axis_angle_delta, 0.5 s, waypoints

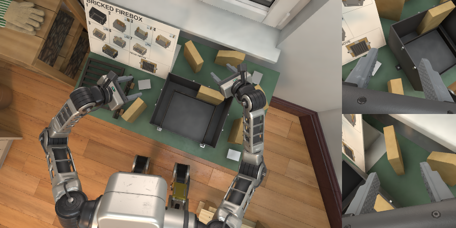R 611 -168 273, 57 48 -67, 65 -76 0, 60. L 478 142 322, 45 -53 -72, -76 -64 0, 60. Base. Camera 325 -35 1184, 9 3 -100, 19 -98 -1

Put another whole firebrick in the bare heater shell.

right position: 0.0 -0.1 0.0; rotation: 0.55 -0.78 -0.31 0.1
left position: 0.0 0.0 0.0; rotation: 0.94 0.34 -0.01 0.1
base: 0.0 0.0 11.8
